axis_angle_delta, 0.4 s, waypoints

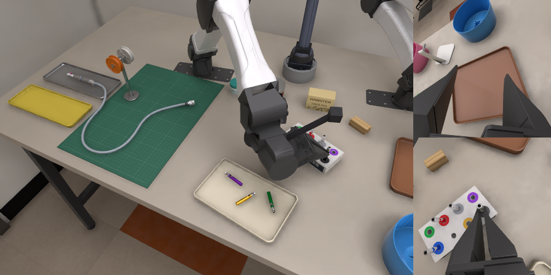R 353 94 51, -34 61 -71, 88 48 -1, 7. L 284 307 118, 82 -1 -57, -41 -70 -59, 75. Camera 839 13 602, -62 -26 -74, -32 95 -6

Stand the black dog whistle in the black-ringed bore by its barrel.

right position: 0.0 0.0 -0.7; rotation: 0.57 -0.56 0.60 0.1; gripper: 0.0
